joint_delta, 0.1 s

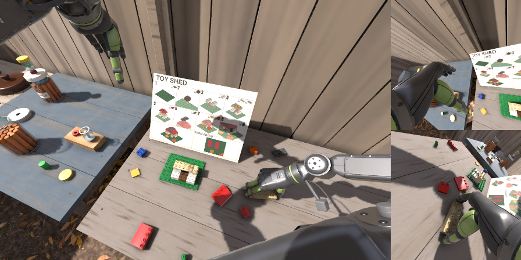R joints 27 89 -78 115 119 -23 -82, 248 -323 19, 0 1 -100, 34 94 1, 96, tips 15 -12 123, 24 106 124, 6 106 125, -10 41 66, -22 39 60. L joints 104 24 -74 94 -111 97 -114, 528 55 431, 0 0 -100, -100 0 0, 96, tips 15 12 123, 21 -106 124, 4 -106 125, -13 -107 122, -28 -104 102. Torso joints 429. Base. Camera 96 -22 654, 62 -17 -77, -26 -96 0

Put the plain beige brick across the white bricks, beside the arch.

R500500500500500500500490t500511502i500490502m500495500r500500500l500500500 B500500500
